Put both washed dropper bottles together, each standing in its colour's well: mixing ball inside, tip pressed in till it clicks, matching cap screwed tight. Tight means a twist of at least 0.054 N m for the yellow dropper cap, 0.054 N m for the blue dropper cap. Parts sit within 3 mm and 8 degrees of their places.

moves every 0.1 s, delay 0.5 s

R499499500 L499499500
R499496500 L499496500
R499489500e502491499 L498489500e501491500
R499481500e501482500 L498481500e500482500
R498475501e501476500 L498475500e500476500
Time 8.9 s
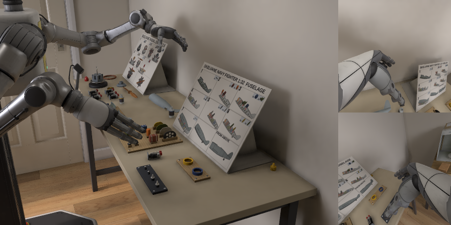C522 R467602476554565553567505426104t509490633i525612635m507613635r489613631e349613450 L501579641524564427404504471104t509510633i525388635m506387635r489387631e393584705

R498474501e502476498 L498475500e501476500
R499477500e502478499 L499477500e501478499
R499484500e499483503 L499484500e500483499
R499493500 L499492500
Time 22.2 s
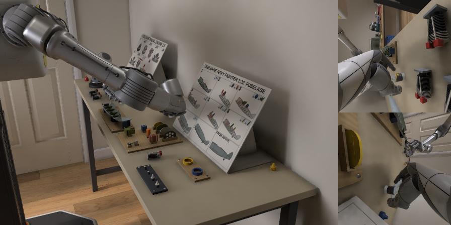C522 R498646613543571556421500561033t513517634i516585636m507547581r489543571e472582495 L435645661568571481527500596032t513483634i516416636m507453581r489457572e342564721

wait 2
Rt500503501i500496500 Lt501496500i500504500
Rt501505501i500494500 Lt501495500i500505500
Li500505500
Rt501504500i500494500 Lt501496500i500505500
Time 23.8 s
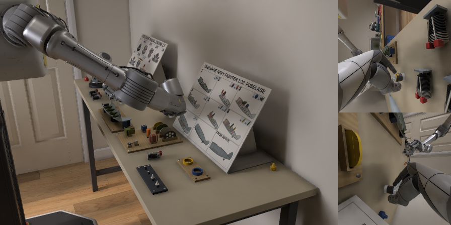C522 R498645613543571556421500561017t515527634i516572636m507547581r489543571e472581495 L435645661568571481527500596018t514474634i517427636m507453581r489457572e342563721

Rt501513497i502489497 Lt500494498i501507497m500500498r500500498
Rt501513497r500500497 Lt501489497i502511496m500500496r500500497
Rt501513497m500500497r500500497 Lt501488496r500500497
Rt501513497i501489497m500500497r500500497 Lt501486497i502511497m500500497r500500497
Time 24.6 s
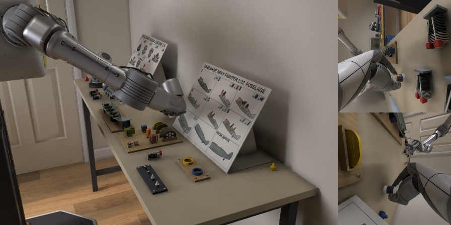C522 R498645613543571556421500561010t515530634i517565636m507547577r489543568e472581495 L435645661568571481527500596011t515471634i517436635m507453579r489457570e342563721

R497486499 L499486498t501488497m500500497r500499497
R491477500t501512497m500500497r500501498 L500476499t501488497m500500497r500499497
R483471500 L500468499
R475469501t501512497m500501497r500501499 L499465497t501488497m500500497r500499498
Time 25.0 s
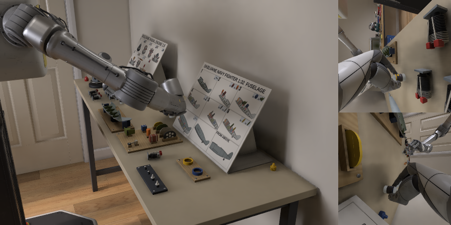C522 R498645613543571556421500561010t515530634i517565635m507547574r489544565e472581495 L435645661568571481527500596010t515470634i517435636m507453575r489457566e342563721

R469471501 L499466496
R467476502 L499470496
R468481502 L499475497t501488497m500499499r500499499
R473484501 L499483498
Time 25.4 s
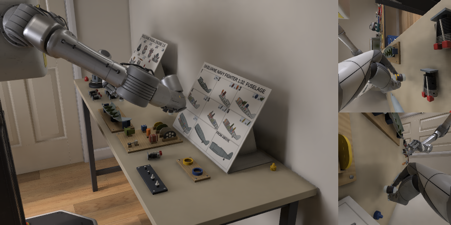C522 R497642613543571556421500561010t515530634i517565635m507547571r489545562e474577493 L435642661568571481527500596010t515470634i517435636m507452572r489456563e341560722

R478486501
R485490500
L499499499
hold
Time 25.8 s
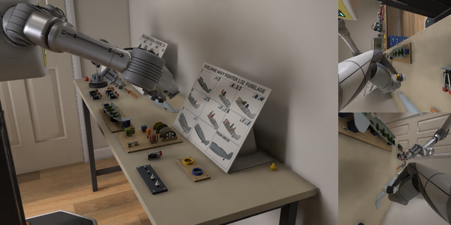C522 R485629614544571556421500561010t515531634i517565635m507548568r489546561e479564492 L435626660568571481526500596010t515470634i517435636m507452569r489455561e340550723

hold
hold
B501498498
B503490491
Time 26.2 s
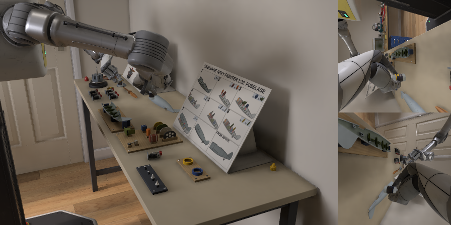C522 R476624615544571556421500561010t515531634i517565635m507548568r489546561e482553495 L435622659568571481527500596010t515470634i517435636m507451568r489454560e340547724

B505479482
R501500496501500500500 B508468473
B510458464
B512449456
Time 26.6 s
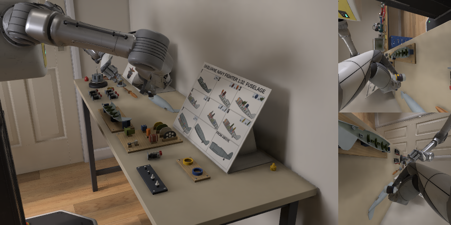C522 R476623615543571556421500561010t515531634i517565635m507548568r489546561e482553495 L435622659568571481527500596010t515470634i517435636m507451568r489454560e339547724

L500499498 B513442450
B515437445
B515434443
B515433442
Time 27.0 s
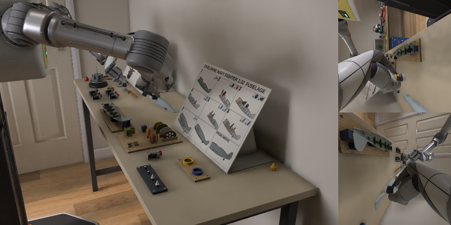C522 R482623603546571553424500565010t515531634i517565635m507548568r489546561e483554481 L444622649567570477531500595010t515470634i517435636m507451568r489454560e352547717

B514434443
R498498499 B514437445
B513442449
B512449456
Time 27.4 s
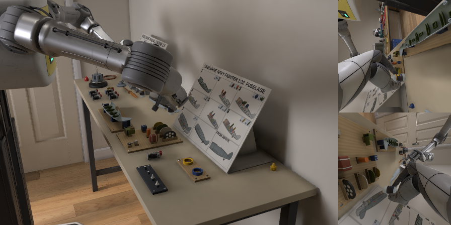C522 R498623569552571548432500574010t515531634i517565635m507548568r489546561e484553443 L465622619564571470543500591010t515470634i517435636m507451568r489454560e387547695

B510458463
B508467471
B506478481
B503490491
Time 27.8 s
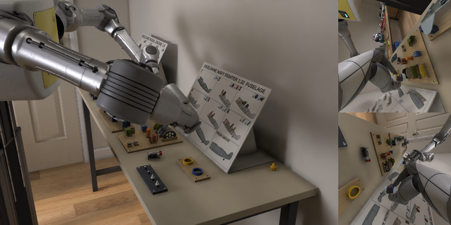C522 R513623514560571538447500585010t515531634i517565635m507548568r489546561e477553399 L490622569557571458559500581010t515470634i517435636m507451568r489454560e423547663

hold
hold
hold
hold
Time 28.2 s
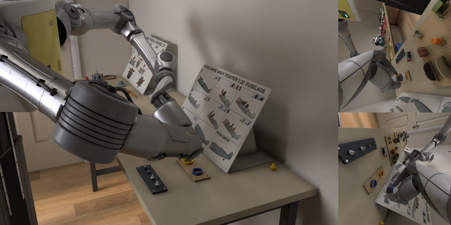C522 R516623482563571531456499590010t515531634i517565635m507548568r489546561e468553370 L500622540553571453567500575010t515470634i517435636m507451568r489454560e444547639

hold
R499507507
R500514518
R500519527t502513496i502490497r500501499
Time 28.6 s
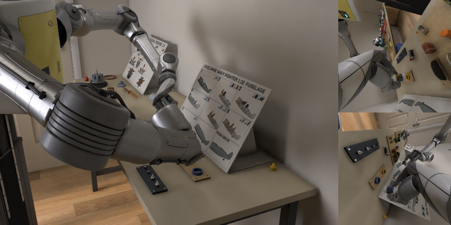C522 R517623476564571530458500591010t515531634i517565635m507548568r489546561e467553366 L501622534552571451568500573010t515470634i517435636m507451568r489454560e447547635

R501519529500501500500
R500518527
R499515522t501512497i501489497
R498513512
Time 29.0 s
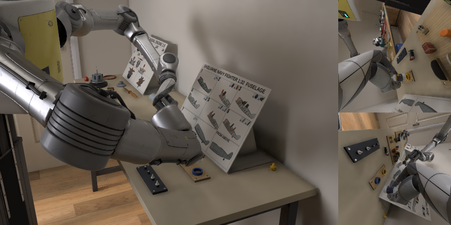C522 R517624476564571530458500591010t515531634i517565635m507548568r489546561e467554367 L502622533552571451569500573010t515470634i517435636m507451568r489454560e447547635

R498512503
R498508500
hold
hold
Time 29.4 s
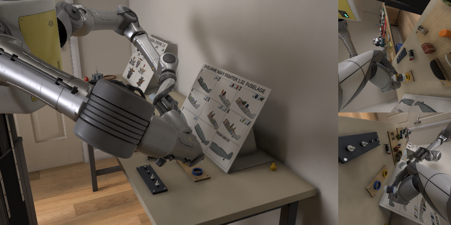C522 R518633488564571529459500591010t515531634i517566635m507548568r489547560e476556378 L502622534552571451568500573010t515470634i517435636m507451568r489454560e447547635

hold
R498499499
hold
R497499498
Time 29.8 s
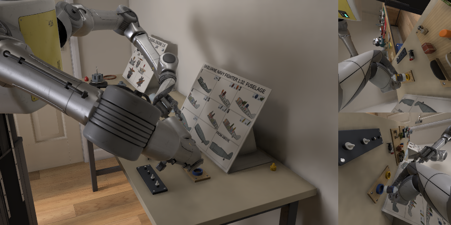C522 R518638491564571529459500591010t515531634i517566636m507548568r489547560e477560382 L502622534552571451568500573010t515470634i517435636m507451568r489454560e447547635

hold
hold
hold
R500502500
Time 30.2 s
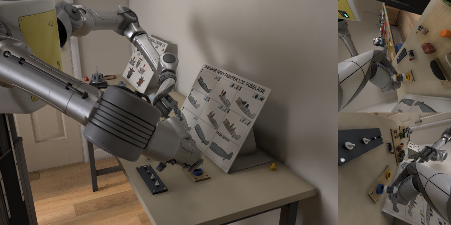C522 R518638492564571529459500591010t515531634i517566636m507548568r489547560e477560382 L502622534552571451568500573010t515470634i517435636m507451568r489454560e447547635

R501506500
R501507500
R500505500500501499500
R499505500
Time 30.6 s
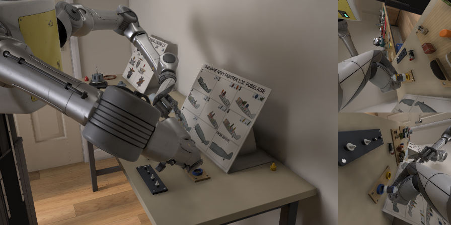C522 R517638491564571529459500591010t515531634i517566636m507548568r489547560e477560382 L502622534552571451568500573010t515470634i517435636m507451568r489454560e447547635

R498506500 Lt503487497i501511497
R498507499
R498507500
hold
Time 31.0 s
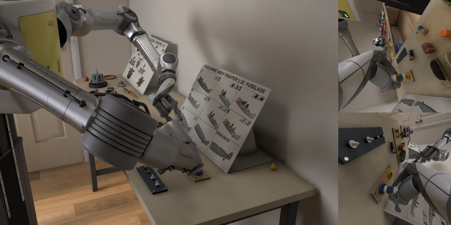C522 R518641491564571529459500591010t515531634i517566636m507548568r489547560e476564382 L502622534552571451568500573010t515470634i517435636m507451568r489454560e447547635

hold
hold
R499500501
R499497500499500501500
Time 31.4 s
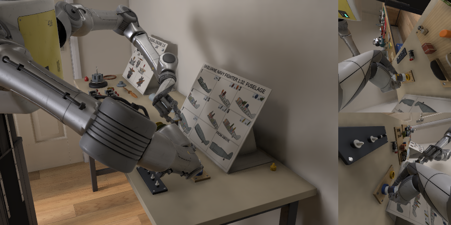C522 R518643491565570528460500592008t516532634i517564635m507548567r489547560e476565382 L501622534552571451568500573010t515469634i517434636m507451568r489454560e447547635

R500495501498500504500
R500493501497499507500
R499493501497499509500
R499494500497500509500
R499497499497500507500
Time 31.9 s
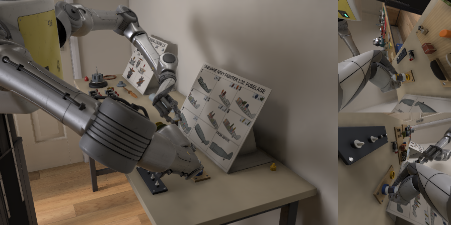C522 R518643491565570528460500592010t515531634i517565635m507548567r489547560e476565382 L501622534552571451568500573010t515469634i517434636m507451568r489454560e447548635

R500498499498500505500
hold
hold
hold
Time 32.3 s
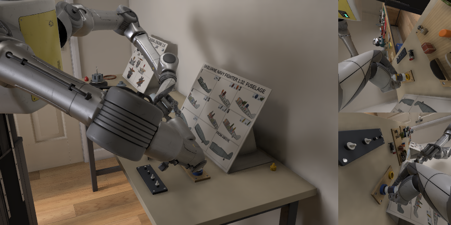C522 R518641491560576527459500591010t515531634i517566636m507548567r489547560e478560384 L502622534552571451568500573010t515469634i517434636m507451568r489454560e447547635

hold
hold
hold
hold
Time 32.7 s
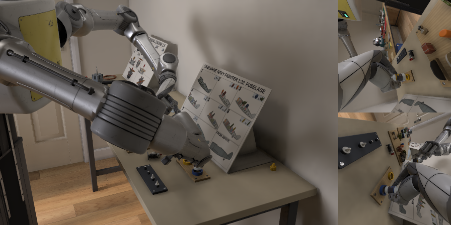C522 R518641491552582524459499591010t515531634i517566636m507548567r489547560e480559386 L502622534552571451568500573010t515469634i517434636m507451568r489454560e447547635

hold
R499500499
R499501498
R499502498
R499503499
R499503500
R499504500
R499504499
R499504499
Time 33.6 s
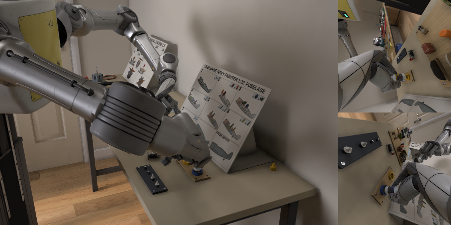C522 R518641491552582524459499591010t515531634i517566636m507548567r489547560e479559385 L502622534552571451568500573010t515469634i517434636m507451568r489454560e447547635

R499503499 Lt501489497i502513496
hold
R498500500
hold
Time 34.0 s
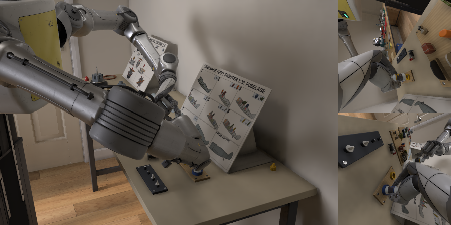C522 R518643491552582524459499591010t515531634i517566636m507548567r489547560e479561386 L502622534552571451568500573010t515469634i517434636m507451568r489454560e447547635

Rt501512497
hold
Rt501509498i502491497 L500500498
Rt500503499i500497499 L506503490
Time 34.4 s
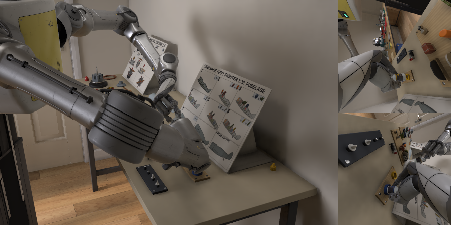C522 R518644491552582524459499591010t515531634i517566636m507548567r489547560e478563386 L502622534552571451568500573010t515469634i517434636m507451568r489454560e447547635

Rt500499500i500501500 L512506480
L518508469
Ri500501500 L518509461
Rt500499500i500501500 L513511458
R498497499t500497500i500503500 L507515461
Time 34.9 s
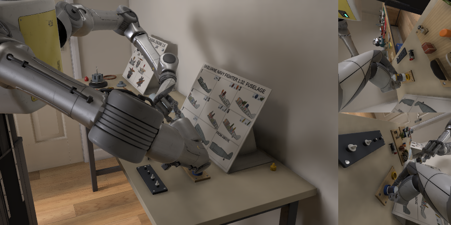C522 R518644491553582524459499591010t515531634i517566636m507548567r489547560e478563386 L502622534552571451568500573010t515469634i517434636m507451568r489454560e447548635

R493487497t499493500i499509500m500499503r500499503 L503517468
R487475494500501501500t498491500i499512500m500499505r500497506 L500518476
R485469492503506505500t499490500i500512500m500497506r500497508 L499518487
R486469493507511511500t499494500m500499508r500498507 L498516495
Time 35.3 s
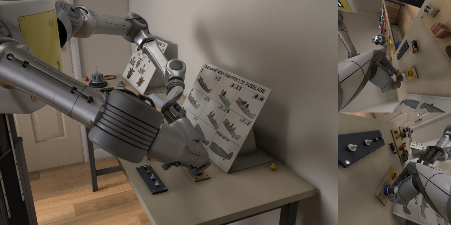C522 R518645491552582524459499591013t515529634i517567636m507548568r489547560e478563386 L509627520551571451569500573010t515469634i517434636m507451568r489454560e458554628

R491474493510515515500t499498500m500500507r500499505 L499509500
R496479493512518518500t500501500m500501506r500500503 Lt501489497
R500483492513519519500r500500502 L499499499t501489497
R502485492514519519500 Lt501489497
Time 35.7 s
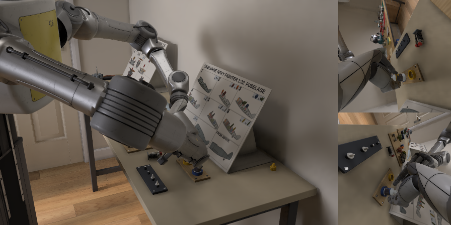C522 R515638489552582524461498592024t514522634i516577636m507547571r489545564e480556384 L511635508551571451569500573010t515469634i517434636m507451568r489454560e468562619

R503488490514520519500 Lt501489497
R503491487514520519500 Lt501489497
R504494484513520519500 Lt500489497
R505497482513520519500 Lt500489497
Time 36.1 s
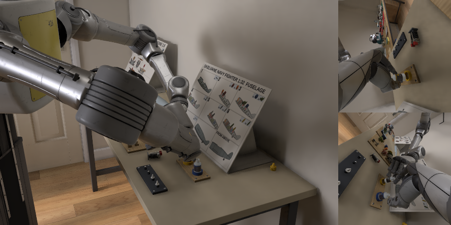C522 R512628487538589526486478597030t513518634i516582636m507547579r489543570e477550377 L511638508552571451568500573010t515469634i517434636m507451568r489454560e468566618

R505499479514520518500 Lt500489497
R504502476514520518500 Lt500489497
R503504472513520519500 Lt500488497
R502506470513520519500 Lt500488497
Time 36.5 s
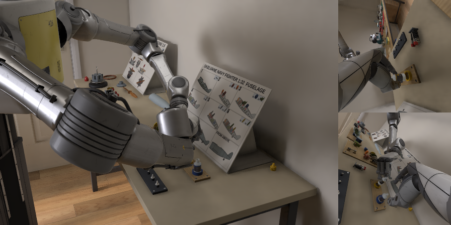C522 R512624483521591535521461590030t513519634i516583636m507547580r489543571e469557369 L511638507552571451568500573010t515469634i517435636m507451568r489454560e468565617

R501507466513520518500 Lt500488497
R499508463513520518500 Lt500489497
R499508460513520519500 Lt500489497
R498507458513520519500 Lt500489497
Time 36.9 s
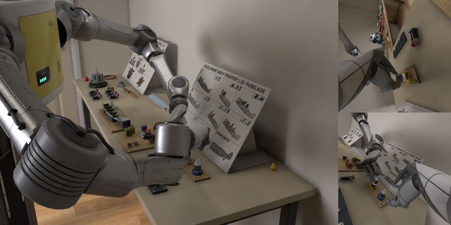C522 R514623476509588546552456573030t513519634i516583636m507547580r489543571e457565361 L511638507552571451568500573010t515469634i517435636m507451568r489454560e468565617

R498506456513519518500 Lt500489497
R497505456513519518500 Lt500489497
R497503459511517516500 Lt500488497
R497501464509515514500 Lt500488497
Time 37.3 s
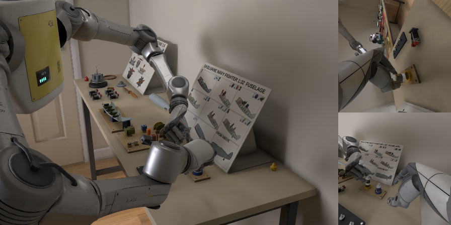C522 R514626460500578562584466542030t513519634i516583636m507547580r489543571e443573353 L511638507552571451568500573010t515469634i517435636m507451568r489454560e468565617

R498500472507512511500 Lt500489497
R498499479505509508500 Lt500489497
R499499489503505504500 Lt500489497
Lt500489497
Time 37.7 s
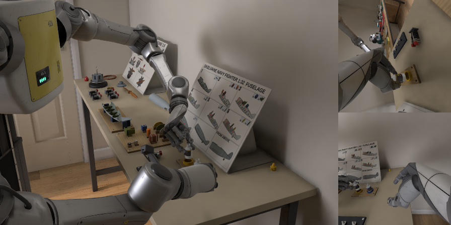C522 R514628442500565576598486512030t513519634i516583636m507547580r489543571e427576347 L511638507552571451568500573010t515469634i517435636m507451568r489454560e468565617

Lt500489497
Lt500489497
Lt500489497
Lt500489497i502513496
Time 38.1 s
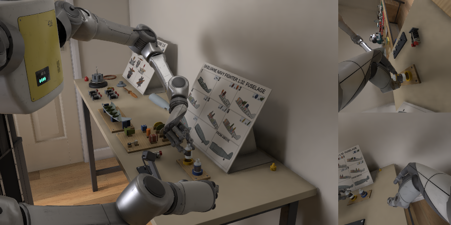C522 R513628431503557582600500496030t513519634i516583636m507547580r489543571e419573343 L511638507552571451568500573010t515469634i517435636m507451568r489454560e468566617

R499499501 Lt500489497
R500499502 Lt500489497
Lt500488497
Lt500488497
Lt500488497
Lt500488497
L499501500499500500500t500488497
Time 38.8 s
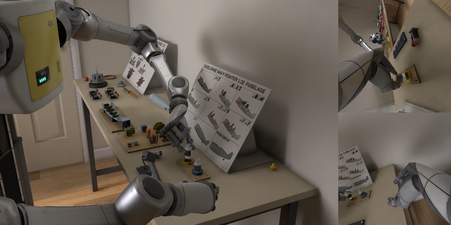C522 R513628431504557582600500495030t513519634i516583636m507547580r489543571e418573343 L511638507552571451568500573010t515470634i517435636m507451568r489454560e468565617

L498503501497500502500t500488497
L498505501497500502500t500488497
L498506501498500501500t500488497
L499505500t500488497
L499505500t499488497
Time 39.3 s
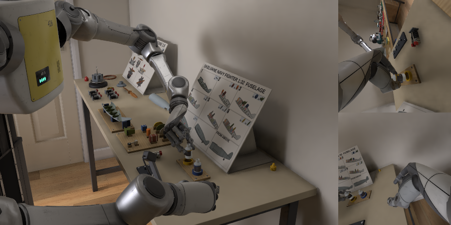C522 R514628431504557582600500495030t513519634i516583636m507547580r489543571e419573343 L511638507552571451568500573010t515470634i517435636m507451568r489454560e468565617

L500505500t499488497
L499505500t499488497
L499504500t499488497
L499502501t499488497
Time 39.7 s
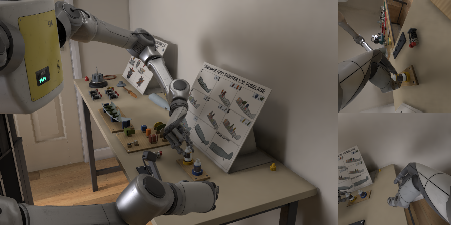C522 R514628432504557582600500495030t513519634i516583636m507547580r489543571e419573343 L510640507550570449569504573010t515470634i517435636m507451568r489454560e466569617

L499501501t499488497
Lt499488497
Lt499488497
Lt499488497
